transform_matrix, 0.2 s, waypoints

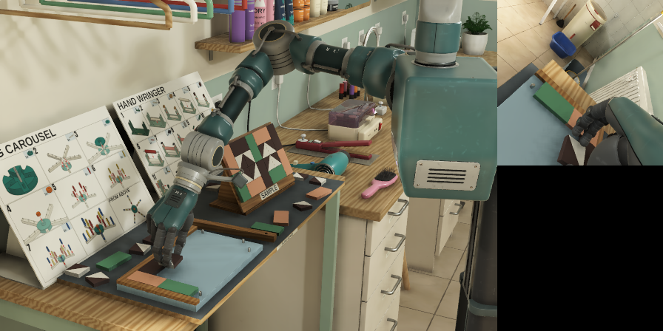R 535 -18 944, 15 -4 -99, 34 94 1, 32, tips 14 21 124, 23 71 125, 6 65 125, -10 43 57, -22 41 52. Base. Camera 245 1249 1609, 10 -93 -34, -99 -11 1
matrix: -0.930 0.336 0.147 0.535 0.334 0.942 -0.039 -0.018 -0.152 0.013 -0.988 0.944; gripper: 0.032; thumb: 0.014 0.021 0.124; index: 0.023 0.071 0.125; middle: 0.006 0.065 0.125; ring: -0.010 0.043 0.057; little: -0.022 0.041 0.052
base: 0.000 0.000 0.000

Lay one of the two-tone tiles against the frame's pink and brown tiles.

matrix: -0.930 0.336 0.146 0.534 0.334 0.942 -0.040 -0.017 -0.151 0.012 -0.988 0.944; gripper: 0.017; thumb: 0.014 0.027 0.123; middle: 0.006 0.061 0.123; ring: -0.010 0.042 0.059; little: -0.021 0.041 0.052
